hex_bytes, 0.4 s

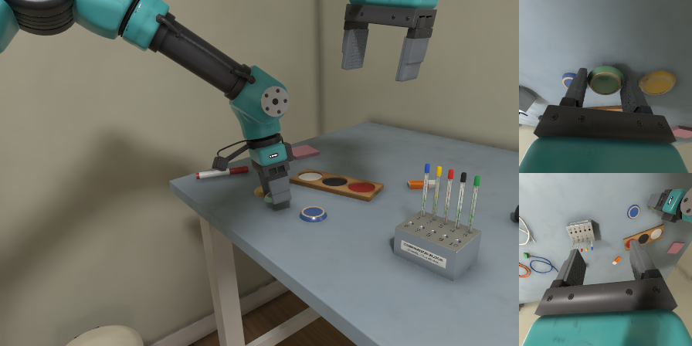R 153 63 504, -13 99 7, -66 -15 74, 71. L 8 323 689, 15 98 -11, -27 15 95, 55. Camera 359, -3 37 93, 100 8 0

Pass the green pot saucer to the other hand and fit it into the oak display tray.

86B9829595078EA9C23EA7C876A5EBAED5B089E7AB
